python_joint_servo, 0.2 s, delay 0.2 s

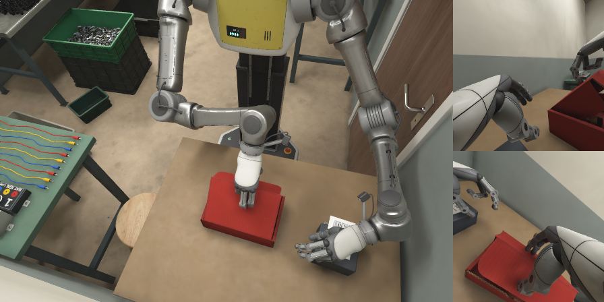R joints 53 7 -64 100 15 -103 82, 578 119 1011, -1 0 -100, 100 -3 -1, 65, tips 12 10 134, 26 90 135, 7 91 135, -11 44 71. L joints 23 36 1 79 99 -65 -34, 676 306 970, 6 -69 -72, -77 43 -47, 55, tips 13 -15 134, 26 -86 135, 7 -86 135, -11 -44 72. Torso joints 846. Base. Camera 925 203 1808, -49 -21 -84, -28 96 -7
right.servo_j([0.922, 0.127, -1.121, 1.750, 0.267, -1.804, 1.435])
right.gripper.move(0.065)
right.move_thumb(0.012, 0.010, 0.134)
right.move_index(0.026, 0.090, 0.135)
right.move_middle(0.007, 0.091, 0.135)
right.move_ring(-0.011, 0.044, 0.071)
left.servo_j([0.397, 0.629, 0.015, 1.386, 1.725, -1.133, -0.587])
left.gripper.move(0.055)
left.move_thumb(0.013, -0.015, 0.134)
left.move_index(0.026, -0.086, 0.135)
left.move_middle(0.007, -0.086, 0.135)
left.move_ring(-0.011, -0.044, 0.072)
torso.move(0.846)
base.move(0.000, 0.000, 0.000)

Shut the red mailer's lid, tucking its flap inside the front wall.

right.servo_j([0.921, 0.127, -1.123, 1.751, 0.265, -1.801, 1.436])
right.gripper.move(0.064)
right.move_thumb(0.012, 0.012, 0.134)
right.move_index(0.026, 0.091, 0.135)
right.move_middle(0.007, 0.090, 0.135)
right.move_ring(-0.011, 0.044, 0.070)
left.servo_j([0.428, 0.640, -0.011, 1.362, 1.700, -1.146, -0.591])
left.move_ring(-0.011, -0.044, 0.071)
